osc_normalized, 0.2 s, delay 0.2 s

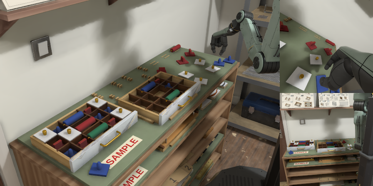R 299 -432 116, 1 0 -100, 77 -64 1, 16, tips 20 32 149, 21 81 150, 8 52 90, -13 48 79. Base. Camera 392 1222 777, 20 -84 -51, -97 -23 -1

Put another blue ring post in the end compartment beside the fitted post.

[-0.020, -0.038, -0.082, 0.001, -0.010, -0.029, 0.73, 0.000, 0.000, 0.000, 0.000, 0.000, 0.000, 0.000, 0.000, 0.000, 0.000, 0.000, 0.000, 0.000, 0.000, 0.000]
